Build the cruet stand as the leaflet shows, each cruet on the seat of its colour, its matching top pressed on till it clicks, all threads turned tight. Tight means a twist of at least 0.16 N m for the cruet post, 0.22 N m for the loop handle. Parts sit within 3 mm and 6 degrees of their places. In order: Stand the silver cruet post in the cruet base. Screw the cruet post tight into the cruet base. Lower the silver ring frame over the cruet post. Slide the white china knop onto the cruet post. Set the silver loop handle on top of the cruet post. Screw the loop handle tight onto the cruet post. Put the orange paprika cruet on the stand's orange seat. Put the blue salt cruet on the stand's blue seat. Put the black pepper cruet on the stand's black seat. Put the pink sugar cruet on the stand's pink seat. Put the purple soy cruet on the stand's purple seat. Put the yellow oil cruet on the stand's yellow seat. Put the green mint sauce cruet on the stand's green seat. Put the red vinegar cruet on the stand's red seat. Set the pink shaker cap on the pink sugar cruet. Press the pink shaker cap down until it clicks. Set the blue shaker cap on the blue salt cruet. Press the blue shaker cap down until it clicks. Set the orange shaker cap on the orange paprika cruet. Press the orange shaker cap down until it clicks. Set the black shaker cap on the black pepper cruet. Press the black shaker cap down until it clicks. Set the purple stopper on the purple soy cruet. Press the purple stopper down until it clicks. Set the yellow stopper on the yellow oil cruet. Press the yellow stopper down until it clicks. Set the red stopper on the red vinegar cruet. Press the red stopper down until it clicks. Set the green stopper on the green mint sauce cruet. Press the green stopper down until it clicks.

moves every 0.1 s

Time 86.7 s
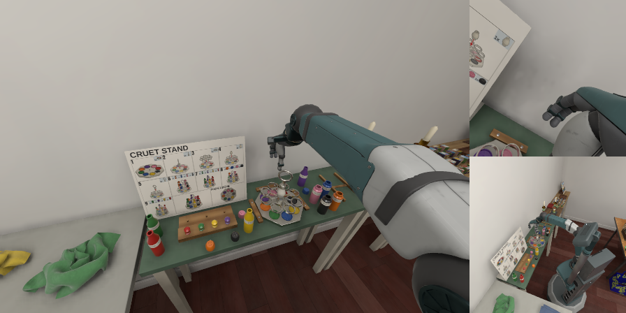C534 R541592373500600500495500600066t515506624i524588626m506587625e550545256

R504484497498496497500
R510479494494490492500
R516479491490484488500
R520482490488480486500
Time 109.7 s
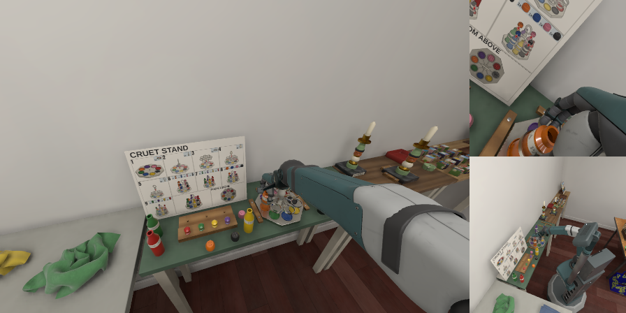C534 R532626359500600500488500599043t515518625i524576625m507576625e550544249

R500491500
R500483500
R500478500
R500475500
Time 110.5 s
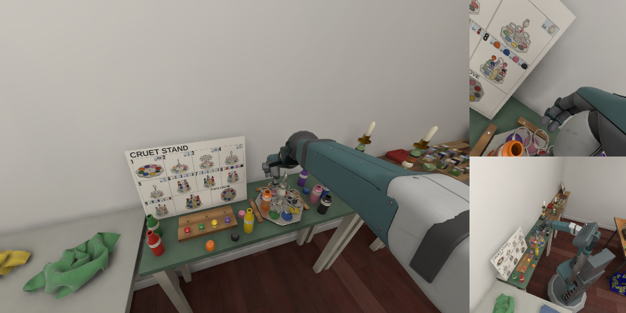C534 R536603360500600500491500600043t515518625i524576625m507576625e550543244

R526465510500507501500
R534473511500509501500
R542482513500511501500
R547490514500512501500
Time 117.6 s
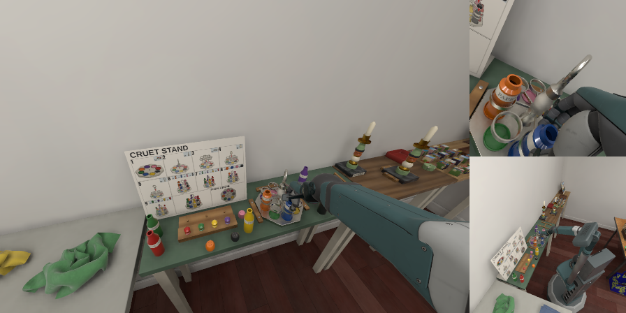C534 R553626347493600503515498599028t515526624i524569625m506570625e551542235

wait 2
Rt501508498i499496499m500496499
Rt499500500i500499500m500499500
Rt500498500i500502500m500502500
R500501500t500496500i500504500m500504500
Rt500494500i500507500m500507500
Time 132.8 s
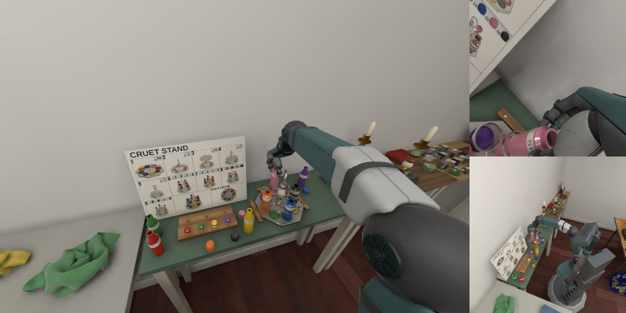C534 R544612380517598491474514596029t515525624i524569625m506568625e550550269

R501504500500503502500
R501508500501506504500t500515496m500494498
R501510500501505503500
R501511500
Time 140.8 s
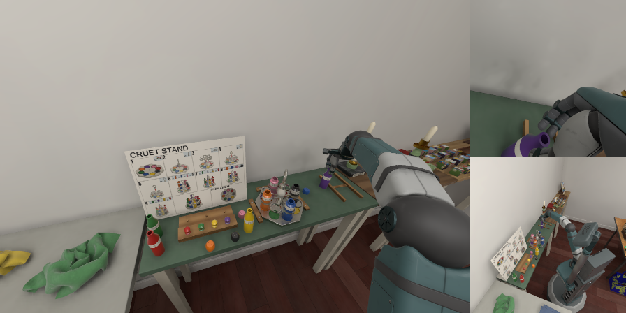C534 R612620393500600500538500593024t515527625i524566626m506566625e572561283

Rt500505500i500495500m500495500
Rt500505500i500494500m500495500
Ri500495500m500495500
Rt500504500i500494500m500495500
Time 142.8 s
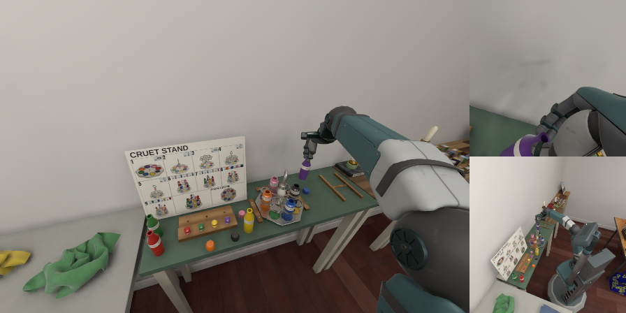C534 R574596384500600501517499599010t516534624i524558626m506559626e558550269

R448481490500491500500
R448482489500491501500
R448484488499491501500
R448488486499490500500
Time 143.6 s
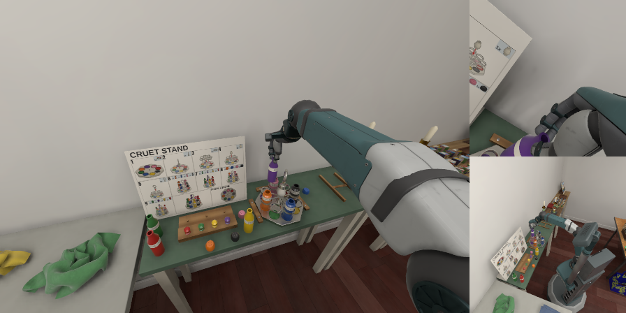C534 R537591373500600500492500600010t516534624i524558626m506559626e550546257

R484528491500497500500
R491528495
R496523498
R499513500
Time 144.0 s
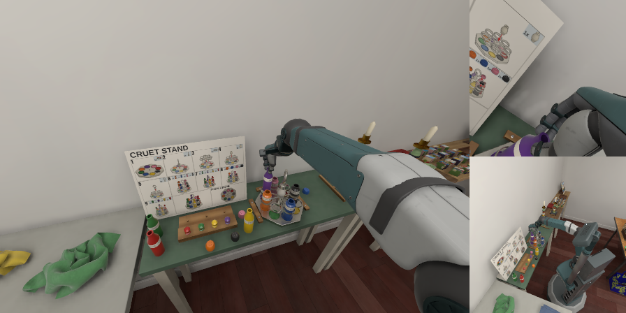C534 R534602371500600500490500600010t516534624i524558626m506559626e549545255

R500504500
hold
hold
R500503500502500500500
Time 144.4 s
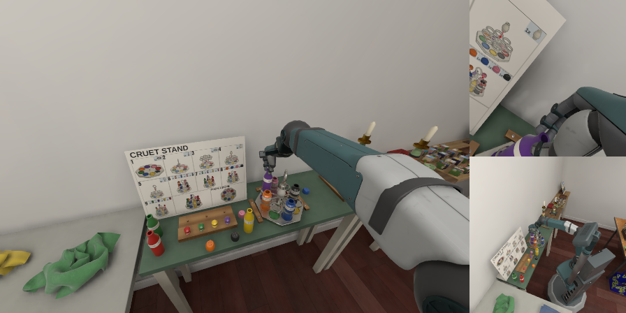C534 R534603372500600501490499600010t516534624i524558626m506559626e549545255

R500507499504500500500
R500509499
R500511500
R500516500t500516495
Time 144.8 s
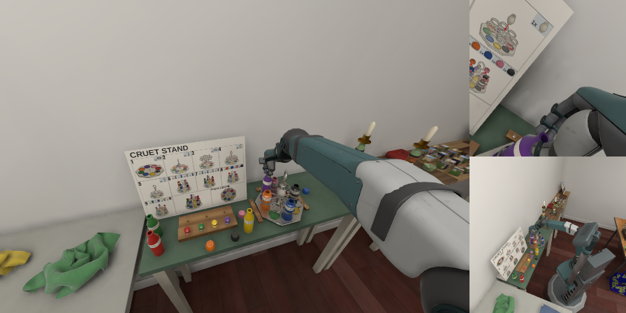C534 R534607372500600504490496599010t516534624i524558626m506559626e549545254

R500519500
R500519500
R500517500
R500512500
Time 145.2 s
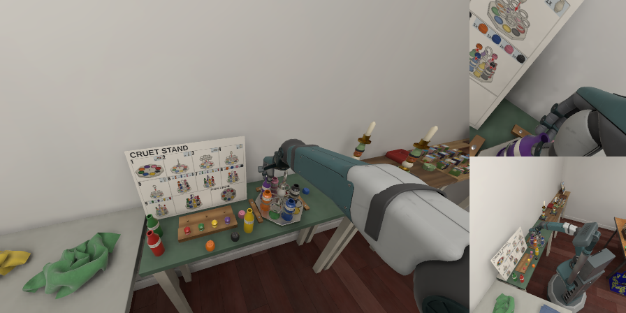C534 R534615372500600504490496599010t516534624i524558626m506559626e549545255

R500508500
hold
R500501499
hold
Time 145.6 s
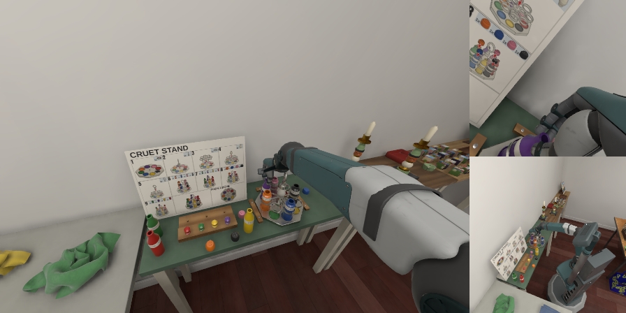C534 R534616371500600504490496599010t516534624i524558626m506559626e549545255

hold
Rt500512496i499495498m500494497
Rt500504499i500498499m500498499
Rt500499500i500501500m500501500
Rt500497500i500503500m500503500
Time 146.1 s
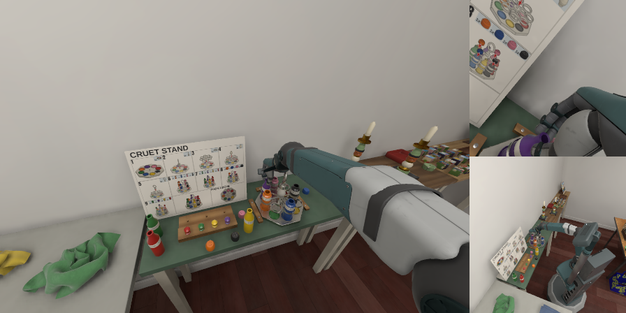C534 R534616371500600504490496599012t515533625i524558626m507561626e549545255

Rt500495500i500505500m500505500
Rt500491500i500511500m500509500
Rt500494500i499509500
Rt500497500i499505500m500503500
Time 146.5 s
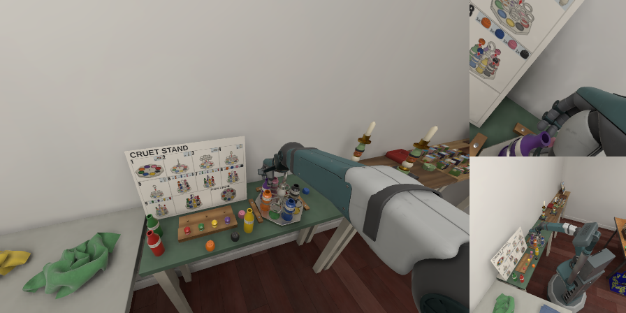C534 R534617371500600504490496599028t515525625i524568626m507569626e549545255

hold
hold
R501498500
R501491500
R500484500
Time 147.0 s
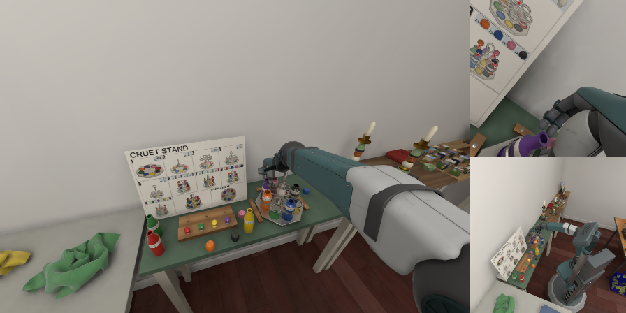C534 R534616371500600504490496599029t515525625i523569626m507569626e549545255

R498480496500499500500
R495480491
R489480481500497500500
R483483471499496500500
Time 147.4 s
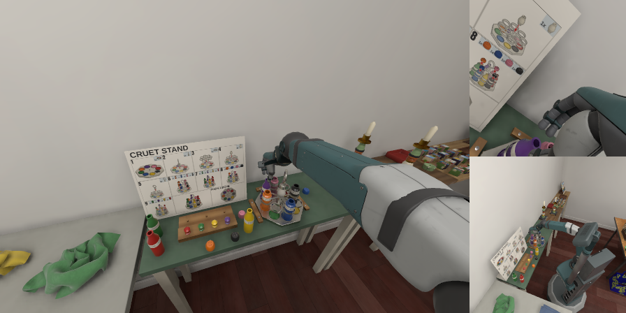C534 R533608369500600504489496599029t515525625i523569626m507568626e549544250

R479488463498494500500
R476494458498493500500
R473500456498492500500
R473506457498492500500
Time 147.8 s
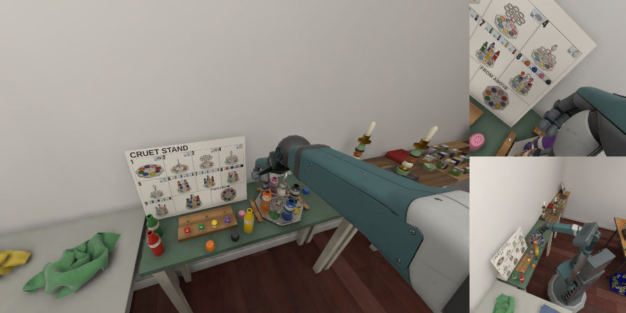C534 R522604350500600502478498598029t515525625i523569626m507568626e551542236

R475513462498492500500
R478518469498493500500
R484520480499495500500
R490518489
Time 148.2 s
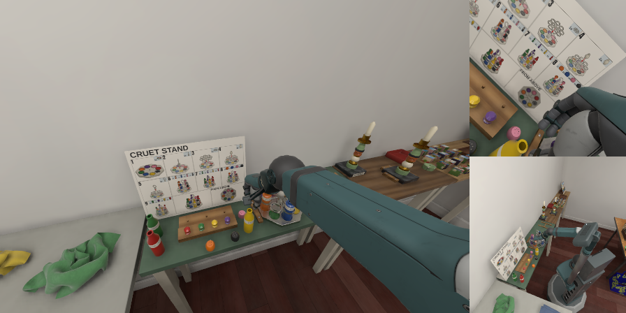C534 R514610337501600501469500595029t515525625i523569626m507568626e553542228

R495511496
hold
hold
hold
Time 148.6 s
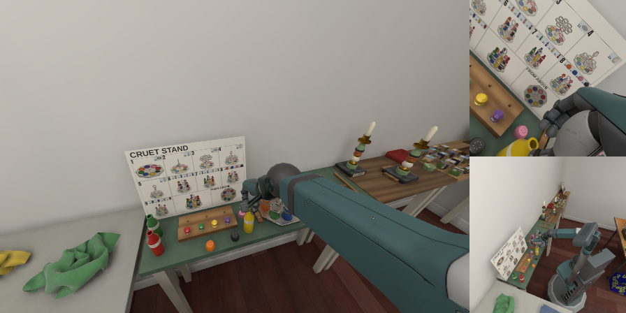C534 R513613336500600500468500595029t515525625i523569626m507568626e553542228

R500506499500500500500
R500513499
R500516500
R500514500
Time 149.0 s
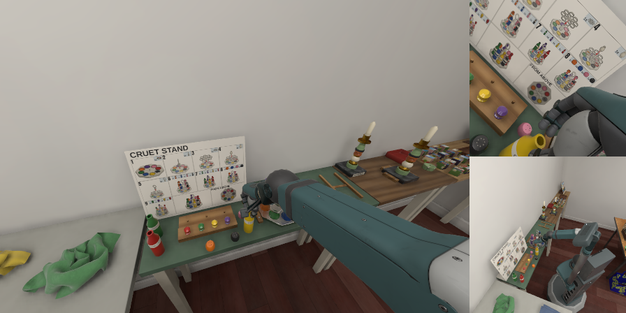C534 R513618336500600500468500595029t515525625i523569626m507568626e553542229

R500509500
hold
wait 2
Rt500507500i500494500m500494500
hold
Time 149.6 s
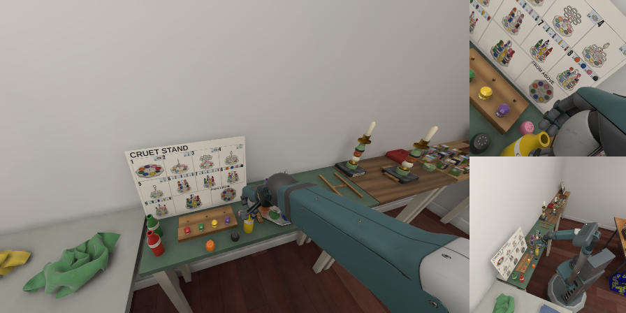C534 R513620336500600500468500595027t515526625i523568626m507567626e553542229

Rt500507500i500494500m500494500
Rt500505500i500494500m500494500
Rt500505500i500494500m500494500
Rt500500499i500494500m500497500
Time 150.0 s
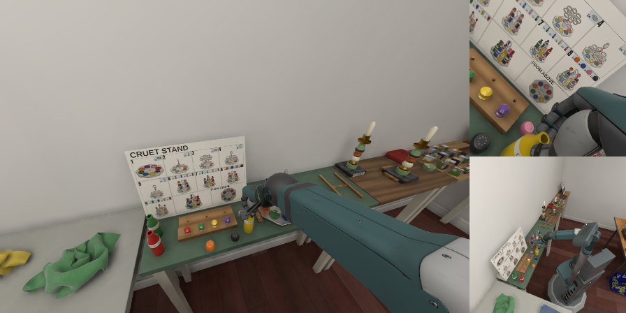C534 R513620336500600500468500595013t515532625i524561626m507560626e553542229

Rt500507498i500497499m500497498
Rt501513496i499496498m499495497
Rt502519494i499495497m499494496
Rt502517494i499494497
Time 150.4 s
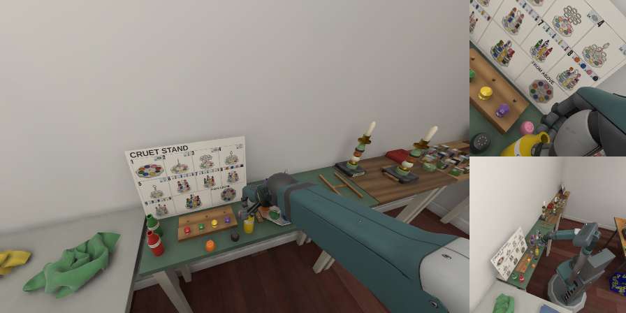C534 R513620336500600500468500595011t515534624i524560626m506560625e553542229

R501494500i499492497m500492497
R501485500t501515495
R507476501500502500500
R517469503500505500500
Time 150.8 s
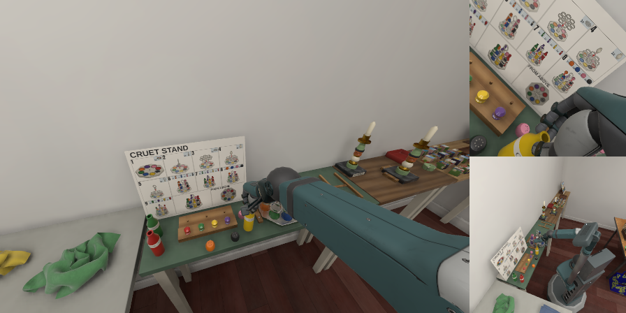C534 R514614336500600500469500595010t516535624i525560625m506560626e553542228

R527466506500507500500
R535465508500509500500
R540468511500510500500
R543471513500511500500
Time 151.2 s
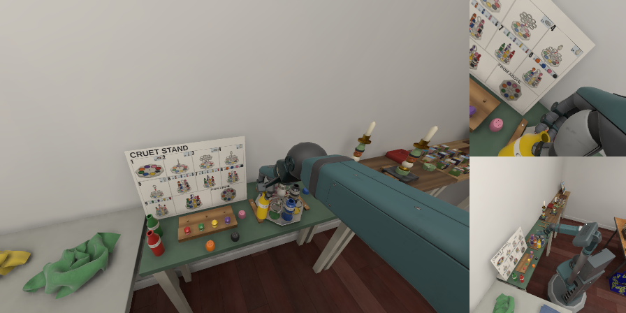C534 R527600339500600501481499598010t516535624i525559625m506560626e553543225

R545474515500512500500
R547477517500512499500
R547482519500511499500
R547488520500511499500
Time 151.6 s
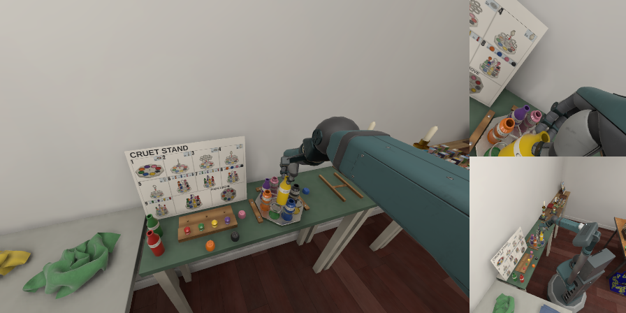C534 R543591345500600500496500600010t516535624i525559625m506560626e551542229

R543497520500510500500
R536507518500508500500
R527517515500505499500
R520525511500503499500
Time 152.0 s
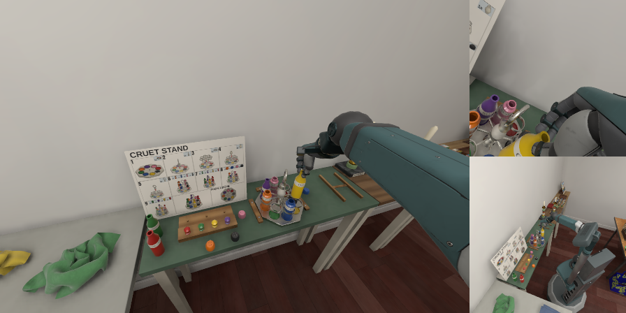C534 R560592354500600500510500599010t516535624i525559625m506560626e552542236

R513528506500502500500
R506525502
R503517500
R502507500501500500500
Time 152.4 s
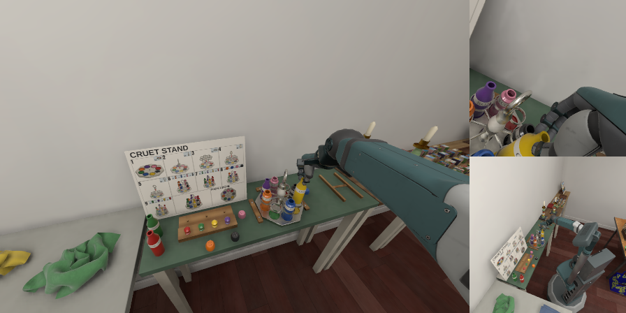C534 R563602355500600500512500599010t516535624i525559625m506560626e552542239

hold
R500499500500500500500
Rt502515495i497491497m500491495
hold
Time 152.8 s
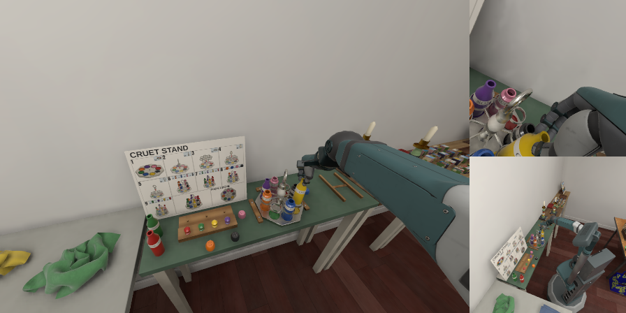C534 R563603355500600500512500599010t516535624i524559625m506560626e552542239

R500501499501499499500
R499503498503497497500
R499504498504496497500
R499504499
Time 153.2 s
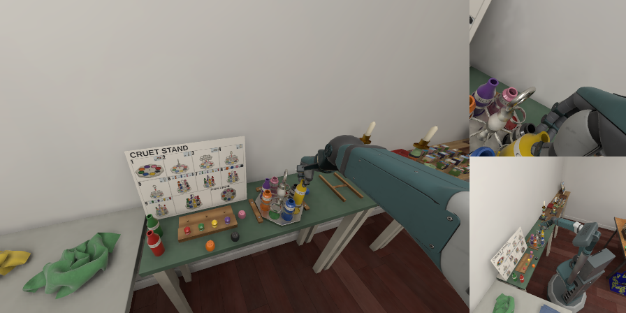C534 R563604355503600504509496600010t516534624i524560625m507560625e552542237

R500506500
R500508500
R500512500
R500518499
